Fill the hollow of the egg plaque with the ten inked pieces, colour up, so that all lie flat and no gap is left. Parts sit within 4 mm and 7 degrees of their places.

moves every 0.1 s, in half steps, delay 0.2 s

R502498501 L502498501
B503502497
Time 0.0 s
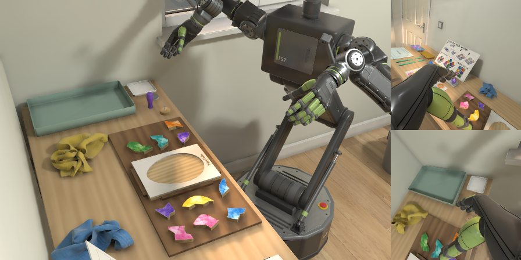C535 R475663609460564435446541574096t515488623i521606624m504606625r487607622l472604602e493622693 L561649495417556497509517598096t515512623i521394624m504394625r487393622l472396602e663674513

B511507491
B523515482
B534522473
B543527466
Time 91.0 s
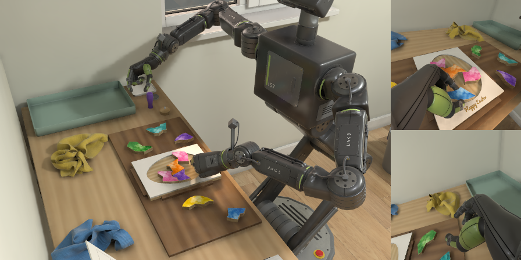C535 R444692593499561420400499501023t515520624i515574626m506543574r490540566l479539560e522654685 L501723521486575565598501520011t515471624i515435625m507455562r489457556l478458551e593681447

hold
hold
hold
L503500499499502502500t500489497
L500502500500502504500
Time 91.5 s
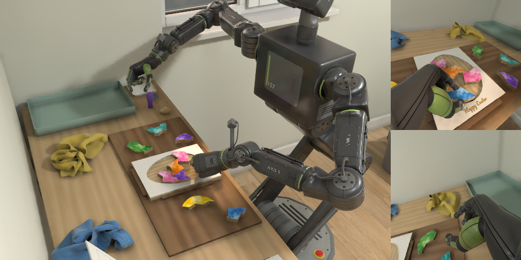C535 R444692593499561420400499501023t515520624i515574626m506543574r490540566l479539560e522654685 L501723521486575565598501521011t515471624i515435625m507455562r489457556l478458551e592683448

L500506500
L501506498
L504504498
hold
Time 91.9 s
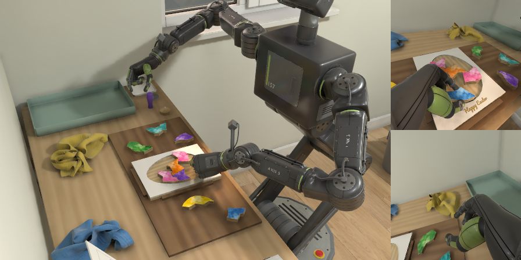C535 R444692593499561420400499501023t515520624i515574626m506543574r490540566l479539560e522654685 L501724521485575565598502520011t515471624i515435625m507455562r489457556l478458551e593683448

hold
L503498499t500491498i501509498
Lt500497499i501504499
Lt500501500i500499500
Lt500503500i500497500
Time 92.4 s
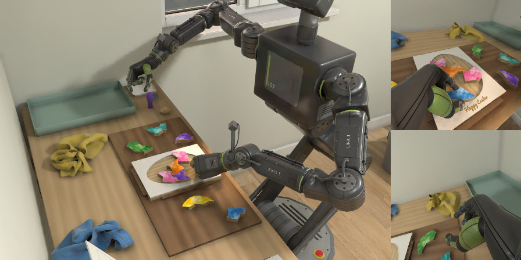C535 R444692593499561420400499501023t515520624i515574626m506543574r490540566l479539560e522654685 L501725521485575565598502520011t514471624i515434625m507455562r489457556l478458551e593684448

Lt500505500i500495500
Lt500506500i500495500m500501505r500501502l500500502
Lt501504500i500497500m500502507r500502506l501502505
Lm500501508r500501504l501503504
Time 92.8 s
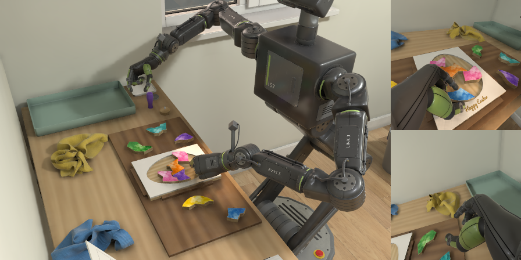C535 R444692593499561420400499501023t515520624i515574626m506543574r490540566l479539560e522654685 L501725521485575565598502520018t514475624i515430625m507455563r489457556l478458551e593684448

Lm499500506r501503504l501502504
Lm499500504r501502504l500500503
hold
Lm500500502r500500502l500500502
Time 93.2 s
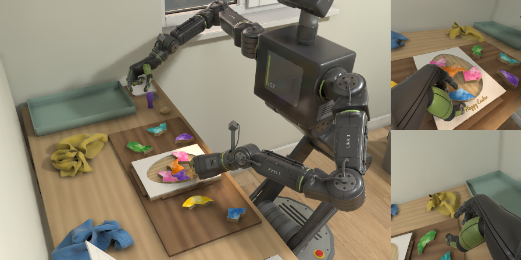C535 R444692593499561420400499501023t515520624i515574626m506543574r490540566l479539560e522654685 L501725521485575565598502520021t515478624i515428625m506457572r490460562l479461556e593684448

Lr499499502
R503498499t500495500i500504500 L503494499i500501500
R504500498501494498500t500492500i500507500 L503462499
R508502495503486499500 L502422497
R511506493504476500500 L505400492500498500500
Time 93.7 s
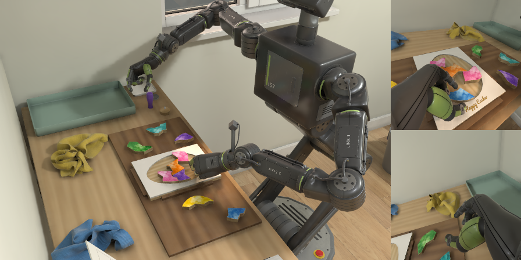C535 R444692593499561420400500501027t515518624i515576626m506544574r490540566l479539560e522654685 L501724521485575565598502520021t515478624i515428625m506457574r490460566l478461559e593684448

R516510489504468500500 L510396485500494500500
R521510482504460500500 L516410470502490501500e523448482
R527510479506450501500 L531442446506482501500
R532510475507444504500 L544472426508474503500
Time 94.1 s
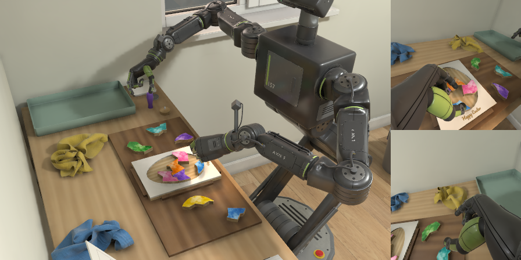C535 R447695591515563424402500481035t515513624i515581626m506544574r490540566l479539560e520654685 L502703519482575564597503524020t515478624i515428625m506457574r490460566l478461559e593675445

R534510472507440504500 L551492411508470503500
R534512472507440504500 L554498406508468503500
R533514474506440506500 L555502405508466503500
R532514475506440506500 L554500406508466503500
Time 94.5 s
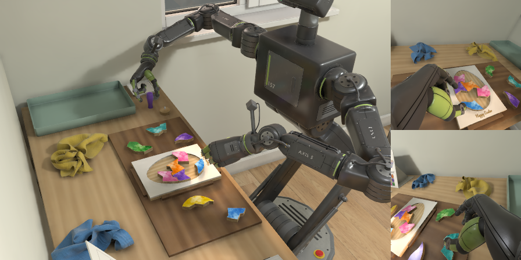C535 R454697587542567439418500443035t515512624i515581626m506544574r490540566l479539560e512656680 L511697502468571563590503543020t515478624i515428625m506457574r490460566l478461559e611669442

R533516474506440506500 L554500406507466504500
R534514472505442508500 L554502406507468504500
R536514473504442509500 L554506406507468504500
R536514473504442509500 L552510410507466504500
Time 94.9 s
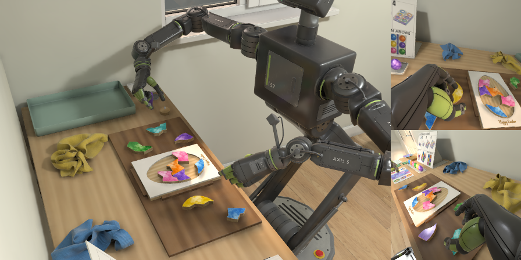C535 R462701582561572465450500413035t515512624i515581626m506544574r490540566l479539560e499655672 L522698481451567556577502564020t515478624i515428625m506457574r490460566l478461559e634664444

R536514473502440508500e449496442 L548516417504468505500
R538514474502442508500 L539518430504474505500
R539514472502442508500 L528516451502482504500
R539516472500442507500 L517510473502490501500
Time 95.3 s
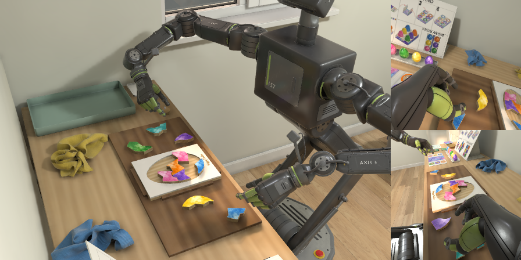C535 R470705578564576494492499400035t515512624i515581626m506544574r490540566l479539560e489656660 L532700462437563546560502580020t515478624i515428625m506457574r490460566l478461559e650656451

R538516474499442506500
R541518476497442508500
R541524476497442508500e472504435 L502498501
R541534476496442507500e474502432
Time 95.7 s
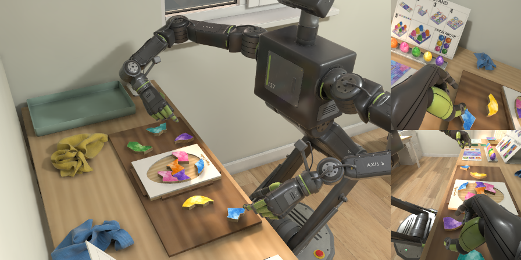C535 R478709573556580521535500406035t515512624i515581626m506544574r490540566l479539560e480656647 L535702457433561543554501584020t515478624i515428625m506457574r490460566l478461559e653654453

R539546479494446506500
R531548484495456504500
R522538490498470503500
R513522494499482502500
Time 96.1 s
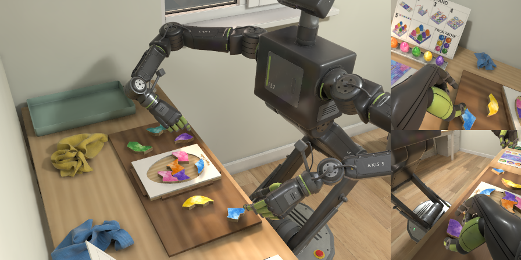C535 R486718569540583538570499429035t515512624i515581626m506544574r490540566l479539560e475658633 L535702457433561543554501584020t515478624i515428625m506457574r490460566l478461559e654654453

R507508500
hold
R501498503
hold
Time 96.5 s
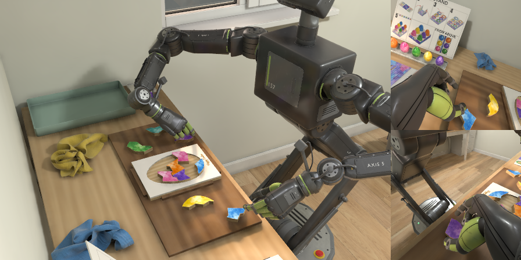C535 R488722567534584542578500437035t515512624i515581626m506544574r490540566l479539560e473661627 L535702457433561543554501584020t515478624i515428625m506457574r490460566l478461559e654654453

hold
hold
R501498503 L500498504
hold
R501498503499500502500
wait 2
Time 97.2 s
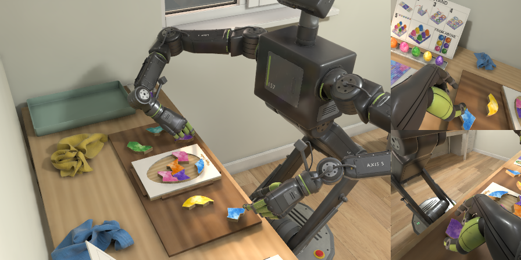C535 R488722567534584542578500437035t515512624i515581626m506544574r490540566l479539560e473661627 L535702457433561543554501584020t515478624i515428625m506457574r490460566l478461559e653654453

R503504499
R505510496499498497500
R505518496
R503524499t500506500i500495500
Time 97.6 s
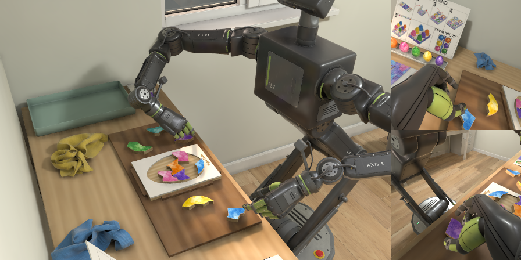C535 R488723567534585541578500437035t515512624i515581626m506544574r490540566l479539560e474661627 L535702457433561543554501584020t515478624i515428625m506457574r490460566l478461559e653654453

R502522501
R502514501i500495500
R501506503t500504500i500494500
Ri500494500
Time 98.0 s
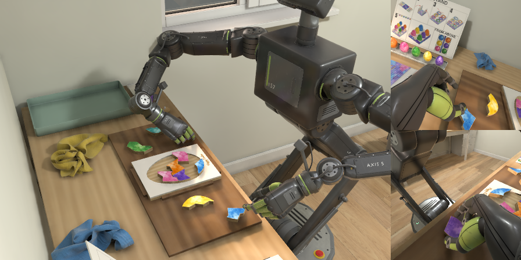C535 R489727567535584542578499438029t515517624i515577626m506544574r490540566l479539560e473664625 L535702457433561543554501584020t515478624i515428625m506457574r490460566l478461559e653654453

Rt500501500i501496499
Rt500506499i501493498m500500498r500500499l500500498
Rt500511498i501489498m501500497r500500497l501500497
Rm501500497
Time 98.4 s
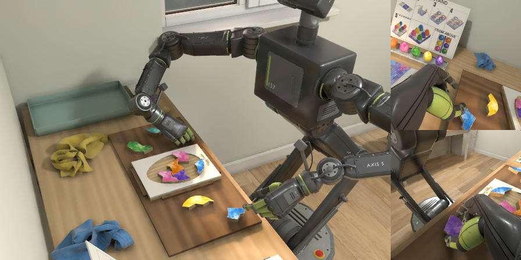C535 R489728567535584542578499438027t515518624i515575626m506544574r490540566l479539560e473664625 L535702457433561543554501584020t515478624i515428625m506457574r490460566l478461559e653654453

Rt501512498i501489498m500500497r500500497l501501497
Ri501488498m500500497r500500497
Rm500500497l500500498
Rm500500497r500500497l500500498
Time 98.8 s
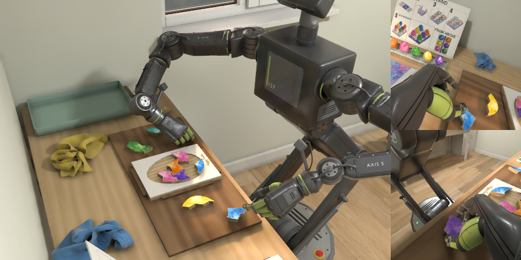C535 R489728567534584542578499438025t515519624i515574625m507544570r490540563l479539556e473664625 L535702457433561543554501584020t515478624i515428625m506457574r490460566l478461559e653654453

R502496501
R502480501m500500497r500501497l500501498
R500462500500502500500
R500448496500506500500e499472509
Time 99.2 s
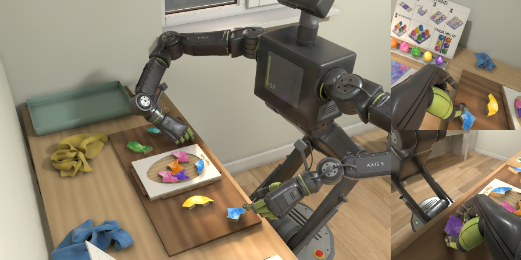C535 R489728567535584542578499438025t515519624i515574625m506544566r491540559l479540553e473664625 L535702457433561543554501584020t515478624i515428625m506457574r490460566l478461559e653654453

R502446489500514500500m500501498r499501499l500501499
R503462480500528500500
R505482473500542500500
R508494465500550500500r500501499l500501499
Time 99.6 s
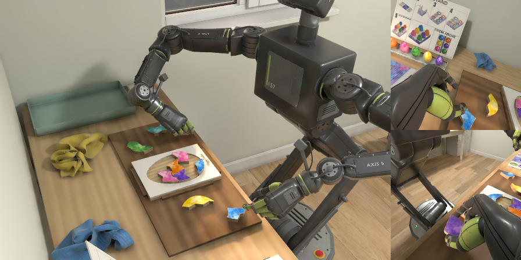C535 R489718565537584539573499432025t515519624i515574625m506544564r490542557l478541552e473659627 L535702457433561543554501584020t515478624i515428625m506457574r490460566l478461559e653654453

R507498462500556500500
R507498462500558500500e509492534
R510498461500556500500
R510498461500556500500
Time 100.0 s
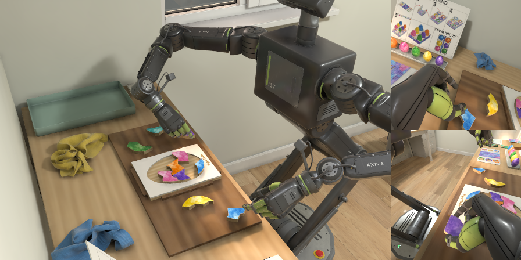C535 R491716556550584523542500409026t515519624i515574625m506545563r490542556l478542551e475659634 L535702457433561543554501584020t515478624i515428625m506457574r490460566l478461559e653654453

R510500461499558502500
R510500461499558502500
R510500461500556500500e504478517
R508500465500552500500e502470501
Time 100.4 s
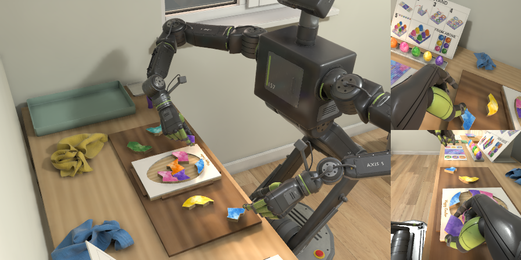C535 R493716547555584501501500400026t515519624i515574625m506545563r490542556l478542551e477657641 L535702457433561543554501584020t515478624i515428625m506457574r490460566l478461559e653654453

R509502468499548502500e497458486
R508504472497542501500
R507504478498532499500e493458477
R505506484500524500500e495480482
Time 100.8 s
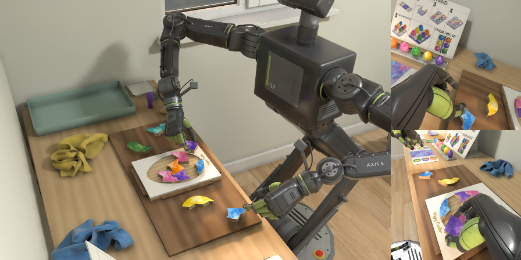C535 R495717538551584481465500406026t515519624i515574625m506545563r490542556l478542551e478651641 L535702457433561543554501584020t515478624i515428625m506457574r490460566l478461559e653654453

R507508485500520500500e495510492 L499498502
R506508487498520499500e498536503
R503508488498520499500e499548509
R501506491500518500500e501548510
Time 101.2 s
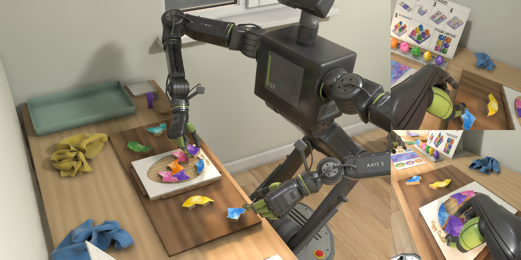C535 R496719534548583472449500414026t515519624i515574625m506545563r490542556l478542551e476647637 L535702457433561543554501584020t515478624i515428625m506457574r490460566l478461559e653654453

R500502496
R498498499499504502500
R498496499
hold
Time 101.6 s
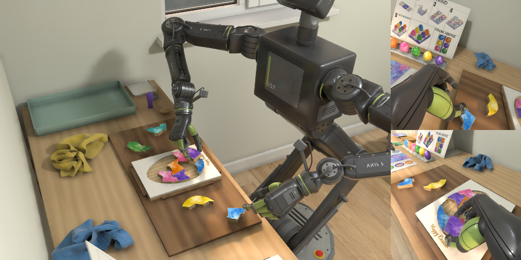C535 R496720532545583467441500419026t515519624i515574625m506545563r490542556l478542551e477656639 L535702457433561543554501584020t515478624i515428625m506457574r490460566l478461559e653654453

hold
hold
R504500500502500501500
R507504500
R504506500502500501500
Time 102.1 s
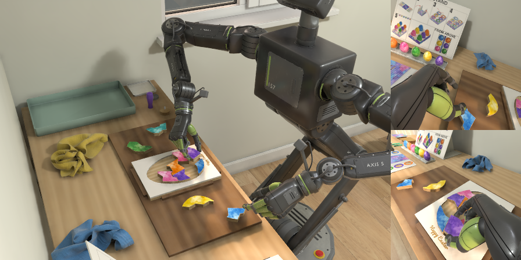C535 R496720532545583467441500420026t515519624i515574625m506545563r490542556l478542551e477656639 L535702457433561543554501584020t515478624i515428625m506457574r490460566l478461559e653654453

R502508501
R500508500
R499508497
R499508497
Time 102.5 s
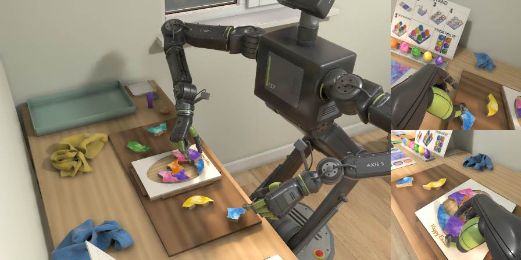C535 R497722532544584468441500420026t515519624i515574625m506545563r490542556l478542551e476657638 L535702457433561543554501584020t515478624i515428625m506457574r490460566l478461559e653654453

R500508500
hold
R501500503
hold
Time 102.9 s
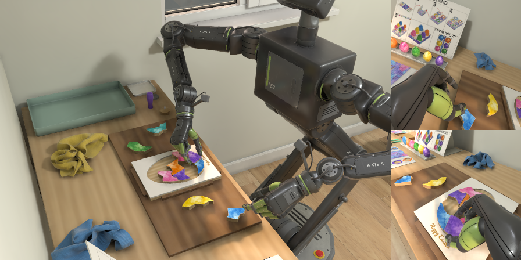C535 R497724531544584468441500420026t515519624i515574625m506545563r490542556l478542551e476659637 L535702457433561543554501584020t515478624i515428625m506457574r490460566l478461559e653654453

R501500503t501509499i501491499
Rt500503500i500497500
Rt500499500i500501500
Rt500497500i500503500
Rt500495500i500504500
Rt500494500i500505500m500499505r500498503l500500502
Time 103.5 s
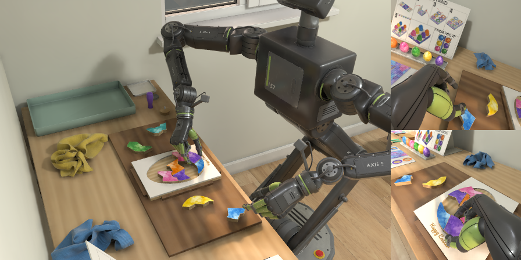C535 R497724531544584468441500420027t515518624i515575626m506545563r490542556l478542551e476659637 L535702457433561543554501584020t515478624i515428625m506457574r490460566l478461559e653654453

Rt500496500m500500506r500498506l501498505
Rt500499500i500502500m500500506r500498506l501496505
Rm500500506r500500503l501498505
Rm500499505r500500502l500500503
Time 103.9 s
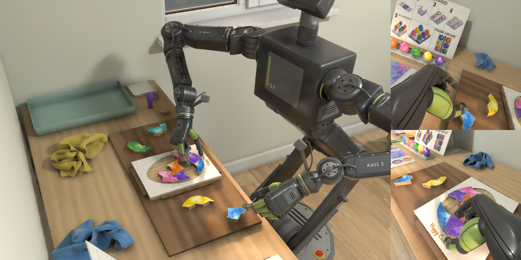C535 R497724531544584468441500420035t515512624i515581626m506544567r490541559l478541553e476659637 L535702457433561543554501584020t515478624i515428625m506457574r490460566l478461559e653654453

Rr500500502l500500503
Rr500500502
Rr500500502
R502496501r500500502
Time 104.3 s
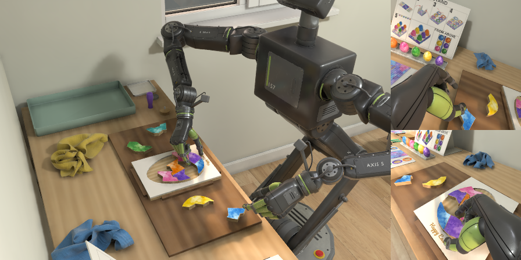C535 R497724531544584468441500420034t515513624i515581626m506543574r490540564l479539559e476659637 L535702457433561543554501584020t515478624i515428625m506457574r490460566l478461559e653654453

R502484501
R499466502t500505500i500495500
R491454511500496500500t500504500i501496500
R484450521500490500500i500497500
R476462530500486500500t500503500i500496500
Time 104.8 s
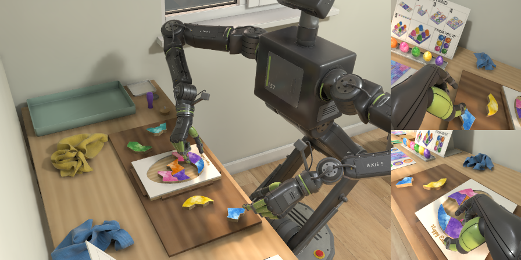C535 R497721531544584468441500420033t515514624i515580626m506543574r490540566l479539559e476657638 L535702457433561543554501584020t515478624i515428625m506457574r490460566l478461559e653654453

R469482535500484500500t500501500i500499500
R465494537500482500500e513498532
R462496542500478500500e516538538
R455498552501472498500e517552544
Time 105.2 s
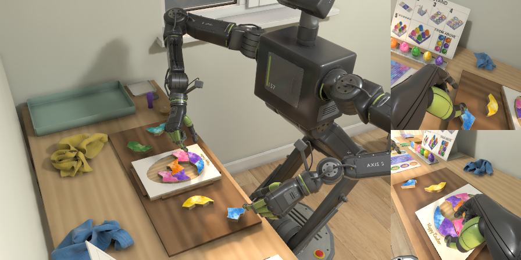C535 R492714537547584472448500414027t515518624i515575626m506543574r490540566l479539560e479647643 L535702457433561543554501584020t515478624i515428625m506457574r490460566l478461559e653654453

R451500559500468500500e519546533
R443498568498462499500
R437500574498458499500
R433502576498458499500
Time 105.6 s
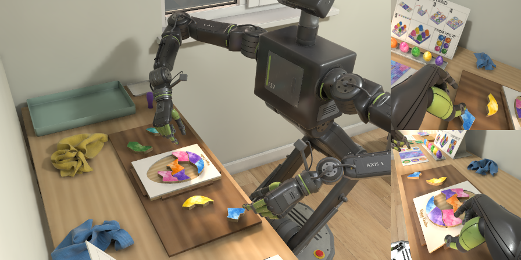C535 R482713548551584481465500406027t515517624i515576626m506543574r490540566l479539560e482655651 L535702457433561543554501584020t515478624i515428625m506457574r490460566l478461559e653654453

R432510578500458500500
R437526574500460500500e484512469
R443538568500462500500e482514461
R458536552500472500500e485514464
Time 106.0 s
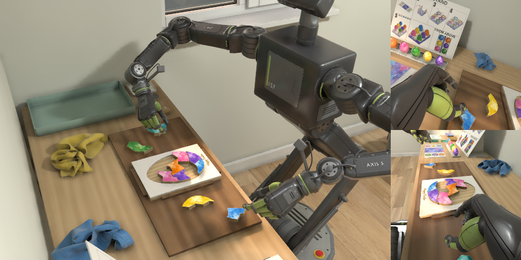C535 R468714564554584496494499400027t515517624i515576626m506543574r490540566l479539560e482659650 L535702457433561543554501584020t515478624i515428625m506457574r490460566l478461559e653654453

R473524532500482500500
R488512516502490501500
hold
R502498501
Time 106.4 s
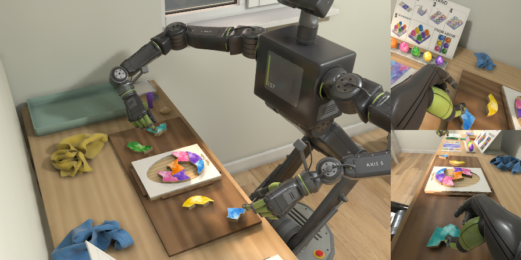C535 R458722576554584507515498401027t515517624i515576626m506543574r490540566l479539560e479662643 L534702457433561543554501584020t515478624i515428625m506457574r490460566l478461559e653654452

hold
hold
R502502501
R500508500
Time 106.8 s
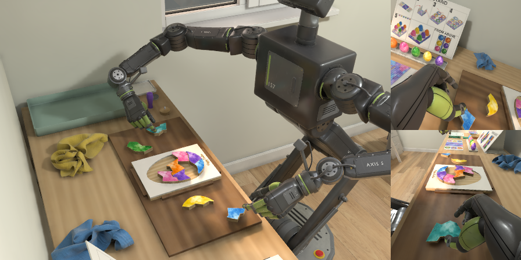C535 R457722576554584508517499401027t515517624i515576626m506543574r490540566l479539560e478663642 L535702457433561543554501584020t515478624i515428625m506457574r490460566l478461559e653654452

R500516500
R500522500t500503500i500496500
R502522501t500504500i500495500
R502516501t500504500i500495500
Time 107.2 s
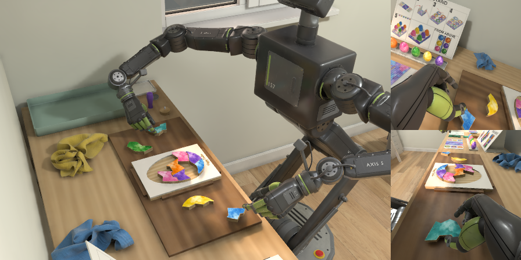C535 R457725576554584508517499401027t515517624i515576626m506543574r490540566l479539560e478664642 L535702457433561543554501584020t515478624i515428625m506457574r490460566l478461559e653654452

Rt500504500i500494500
Rt500504500i500494500
Rt499500500i500498500
Rt500505499i501495498r500500499
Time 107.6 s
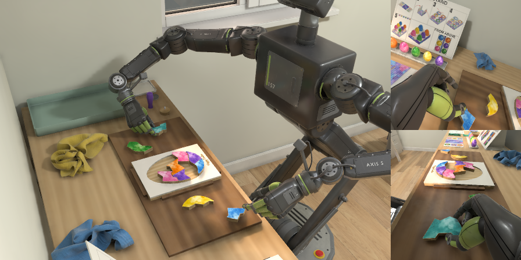C535 R457728576554584508516499401020t515522624i515570626m506543574r490540566l479539560e478665641 L535702457433561543554501584020t515478624i515428625m506457574r490460566l478461559e653654452

Rt500509498i501491497m500500497r500500497l501500498
Rt501512497i501489497
Rt501511498m500500497r500500497l501500497
Rt501511498i501489498m500500497r500500497
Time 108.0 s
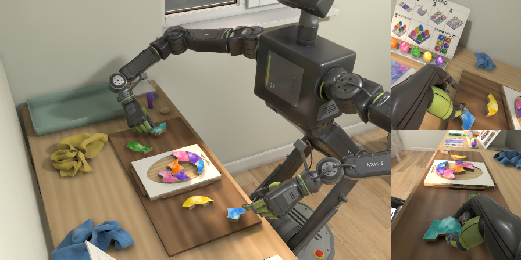C535 R457728576554584508516499401019t515522624i515569625m506543572r490540564l479539558e478665641 L535702457433561543554501584020t515478624i515428625m506457574r490460566l478461559e653654452

Rm500500497r500500497l501500497
Rm500500497r500500497
hold
R502484501m500500497r500501497l500500498
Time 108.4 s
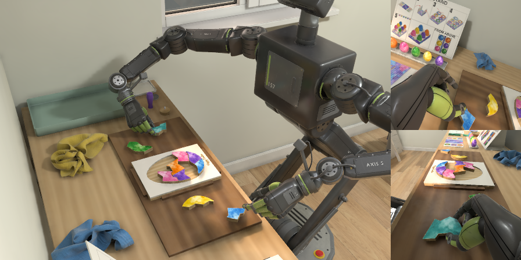C535 R457728576554584508516499401018t515523624i515569625m507543568r490540561l480539555e478665641 L535702457433561543554501584020t515478624i515428625m506457574r490460566l478461559e653654452

R502464501
R500446496500506500500
R502440489500512500500m500501498r499501499l500501499
R505454477500524500500
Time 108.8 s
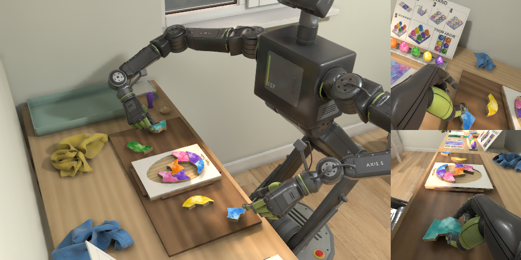C535 R457723576554584508516499401018t515523624i515569625m507543565r491541558l479539553e478664642 L534702457433561543554501584020t515478624i515428625m506457574r490460566l478461559e653654452

R505476465500536500500e512482529
R508490458500546500500m500501499r500501499l500501499
R509496451500550500500
R510500450500554500500
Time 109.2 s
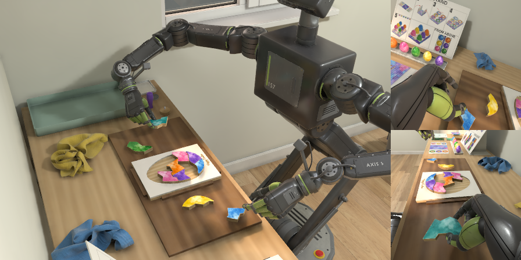C535 R458716570555584497495499400019t515523624i515569625m507544563r490541557l479540552e480660647 L535702457433561543554501584020t515478624i515428625m506457574r490460566l478461559e653654453

R510500450499554502500
R510500450499554502500
R510498450499554502500e504478509
R510496454497546501500e497470498
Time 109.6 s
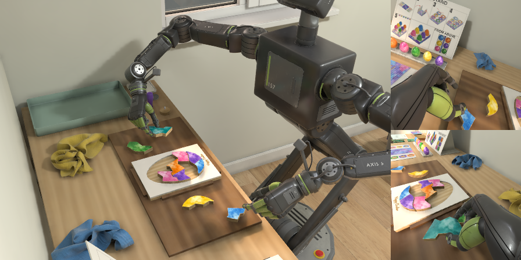C535 R460715558549584476457500410019t515523624i515569625m507545563r490542556l478541551e484659653 L535702457433561543554501584020t515478624i515428625m506457574r490460566l478461559e653654453

R507496462498536499500e494468487
R506500471500532500500
R507498474500530500500
R508496472498530499500e490494482
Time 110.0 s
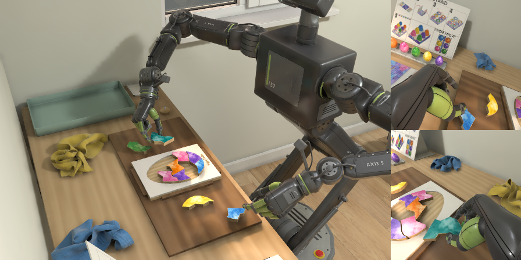C535 R461716548540584462431500427019t515523624i515569625m507545563r490542556l478541551e483653653 L535702457433561543554501584020t515478624i515428625m506457574r490460566l478461559e653653452

R506498471498530499500e491516487
R506498471500530500500e491530487
R508502465500534500500e489542479 Le500504500
R509504456499544502500
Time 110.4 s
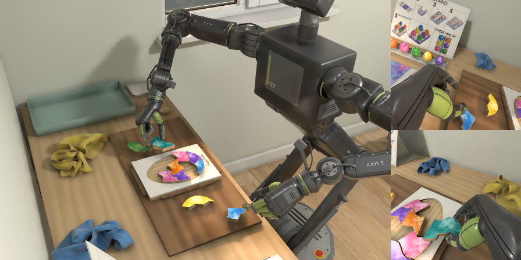C535 R463716542531583454417500444019t515523624i515569625m507545563r490542556l478541551e482651650 L535702457433561543554501584020t515478624i515428625m506457574r490460566l478461559e653653452

R509508449499550502500
R510514450499550502500
R509516459497540501500
R507512474497528501500
